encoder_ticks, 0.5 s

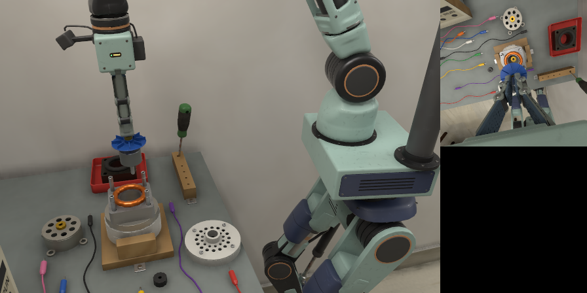R joints 3 23 22 89 -8 70 9, 517 116 291, -1 0 -100, 19 -98 -1, 7. Torso joints 386. Base. Camera 384 810 642, -6 -86 -51, -100 7 0
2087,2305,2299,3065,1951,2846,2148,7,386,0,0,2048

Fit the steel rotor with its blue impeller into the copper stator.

2081,2349,2286,3091,1935,2771,2152,0,387,0,0,2048
